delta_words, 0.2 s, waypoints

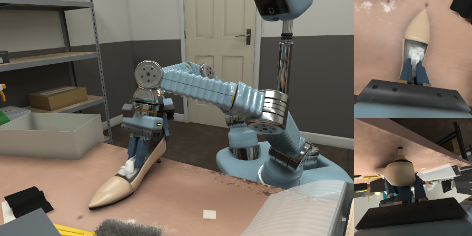R -54 283 685, 17 52 -84, 98 0 20, 13. L -122 320 609, -22 94 -27, -86 -6 50, 13. Camera 370, -2 32 95, 100 5 0

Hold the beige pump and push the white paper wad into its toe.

R left 1 down 1 tipaway 0 close 13 L left 2 down 2 near 3 tipnear 1 ccw 1 tipleft 1 close 1
